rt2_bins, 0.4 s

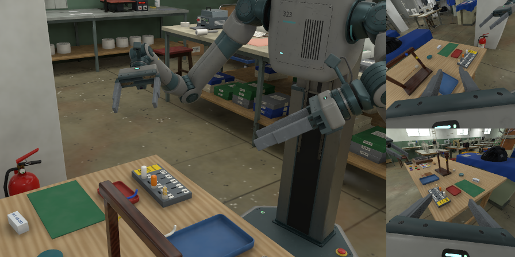R 614 -273 169, 64 64 -42, 64 -75 -17, 116. L 659 227 235, 47 -71 -53, -86 -51 -9, 52. Camera 1306 640 573, -67 -64 -39, -70 72 2

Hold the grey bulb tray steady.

0 150 158 95 107 125 182 24 163 70 98 135 138 83 182
